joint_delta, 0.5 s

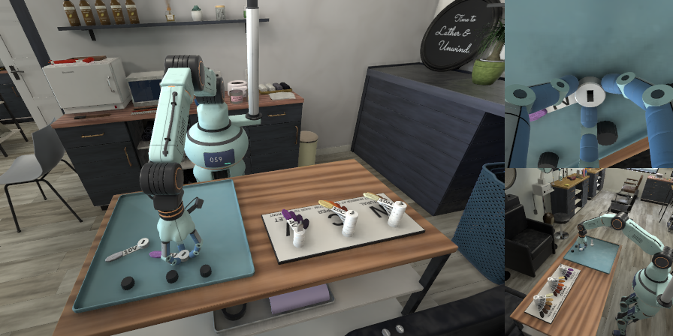R joints 13 58 62 1 55 -30, 627 -154 20, 0 -1 -100, 96 28 0, 28, tips 0 -20 147, 19 12 147, -20 12 147. Torso joints 309. Base. Camera 1097 -42 567, -83 16 -53, 22 98 -3

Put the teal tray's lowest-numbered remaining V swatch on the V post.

R499482502500516501481t500523487i472483480m528483481 B500500500
